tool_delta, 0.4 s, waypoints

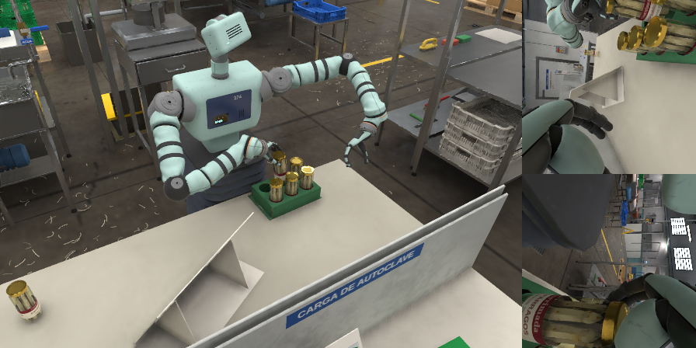R 72 900 1267, 68 74 2, 11 -13 99, 48, tips 12 9 104, 19 70 105, 4 69 106. L 358 857 1181, 13 82 -56, 93 10 35, 65, tips 13 -1 105, 18 -78 105, 3 -78 105. Base. Camera 1088, 0 61 79, 100 0 0

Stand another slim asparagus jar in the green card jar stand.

R506494498500500500485t502529494i498482498m499489498 L500500500500500500501t500501500i500500500m500499500 B500500500
